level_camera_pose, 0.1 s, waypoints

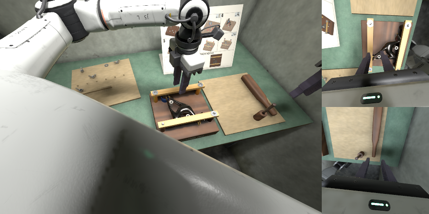R 524 378 289, 0 100 0, 98 0 18, 44. L 73 386 326, 0 100 0, 40 0 -92, 38. Base. Head 28 59. Camera 541, 0 86 51, 100 0 0
R631594322500600500598500518044 L518597332500600500540500408038 B500500500 E500500

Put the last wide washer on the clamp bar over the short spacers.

L511598337500600500544500410038
